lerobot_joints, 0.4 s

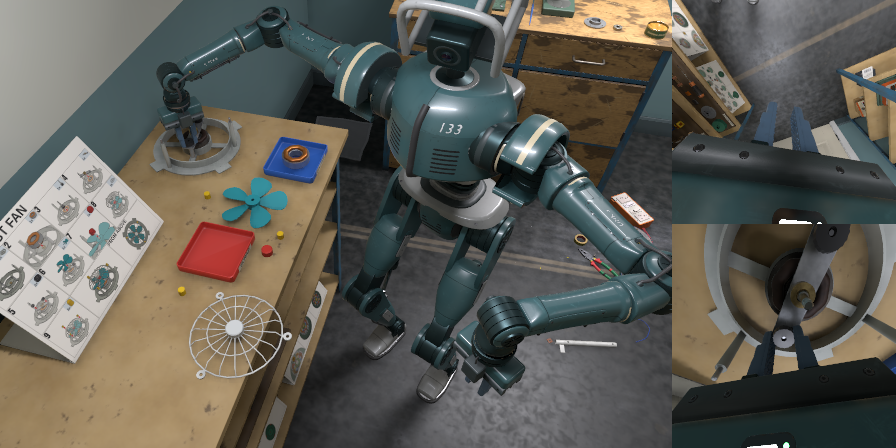R joints 51 97 -66 77 -82 76 86, 308 -658 69, 1 0 -100, -96 28 -1, 25. L joints 86 71 -80 105 -89 97 -158, 429 366 149, 0 0 -100, 20 98 0, 20. Torso joints 412. Base. Camera 903 476 1065, -48 -45 -75, -67 74 -2
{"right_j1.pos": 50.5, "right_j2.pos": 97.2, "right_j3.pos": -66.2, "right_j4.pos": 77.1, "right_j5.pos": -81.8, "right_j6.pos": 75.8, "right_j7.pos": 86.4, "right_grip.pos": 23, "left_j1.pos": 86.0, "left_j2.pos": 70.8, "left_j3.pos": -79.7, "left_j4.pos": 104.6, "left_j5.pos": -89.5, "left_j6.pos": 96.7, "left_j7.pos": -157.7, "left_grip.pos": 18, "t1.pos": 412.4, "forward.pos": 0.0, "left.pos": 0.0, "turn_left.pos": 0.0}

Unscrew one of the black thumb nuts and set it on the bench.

{"right_j1.pos": 52.0, "right_j2.pos": 97.1, "right_j3.pos": -67.4, "right_j4.pos": 77.2, "right_j5.pos": -82.2, "right_j6.pos": 76.0, "right_j7.pos": 33.4, "right_grip.pos": 0, "left_j1.pos": 85.9, "left_j2.pos": 70.8, "left_j3.pos": -79.7, "left_j4.pos": 104.6, "left_j5.pos": -89.5, "left_j6.pos": 96.6, "left_j7.pos": -157.8, "left_grip.pos": 18, "t1.pos": 412.5, "forward.pos": 0.0, "left.pos": 0.0, "turn_left.pos": 0.0}
